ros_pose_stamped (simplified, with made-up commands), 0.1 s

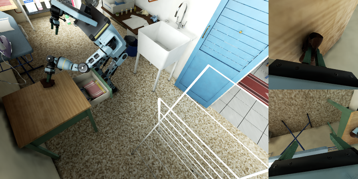R 406 -316 962, 41 0 -91, 0 100 0, 110. L 693 106 752, 58 48 -67, 35 59 73, 14. Base. Camera 640 1185 1806, -43 -40 -81, -77 63 10
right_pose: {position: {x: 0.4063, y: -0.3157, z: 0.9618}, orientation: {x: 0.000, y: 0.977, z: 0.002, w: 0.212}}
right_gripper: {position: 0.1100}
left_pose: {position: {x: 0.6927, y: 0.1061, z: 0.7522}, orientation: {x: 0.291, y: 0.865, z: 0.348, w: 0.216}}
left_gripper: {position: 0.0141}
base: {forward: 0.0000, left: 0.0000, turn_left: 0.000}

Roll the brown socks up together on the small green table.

right_pose: {position: {x: 0.4064, y: -0.3157, z: 0.9618}, orientation: {x: 0.000, y: 0.977, z: 0.002, w: 0.212}}
left_pose: {position: {x: 0.6917, y: 0.1085, z: 0.7519}, orientation: {x: 0.290, y: 0.864, z: 0.351, w: 0.214}}
left_gripper: {position: 0.0098}
